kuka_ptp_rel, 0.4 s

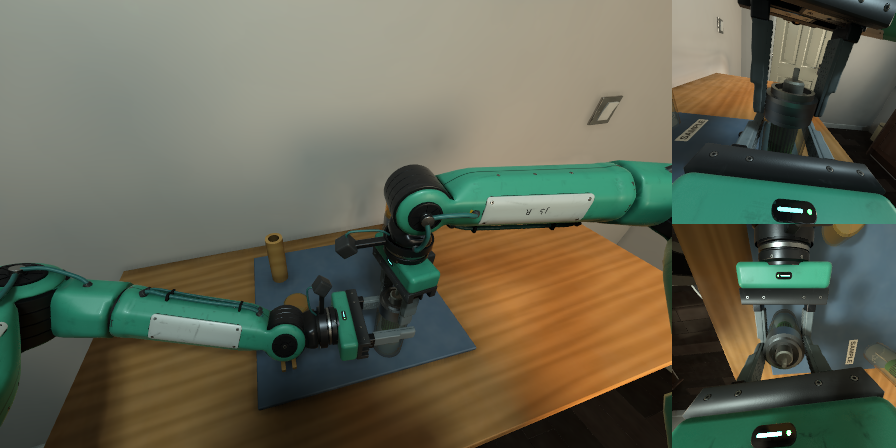R joints 104 47 -93 131 -78 89 163, 415 -167 143, -1 0 -100, 99 17 -1, 54. L joints 81 21 -109 115 99 17 154, 415 -183 101, -1 -100 -2, -100 1 0, 57. Torso joints 616. Camera 141 -16 532, 79 -14 -60, -17 -99 0

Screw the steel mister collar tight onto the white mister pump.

R: PTP_REL {A1 -1.28, A2 0.32, A3 1.69, A4 0.09, A5 -0.24, A6 0.71, A7 -16.95}
R: GRIP(69.8)
L: PTP_REL {A1 0.00, A2 0.01, A3 -0.01, A4 0.02, A5 0.08, A6 0.02, A7 -0.09}
L: GRIP(48.6)
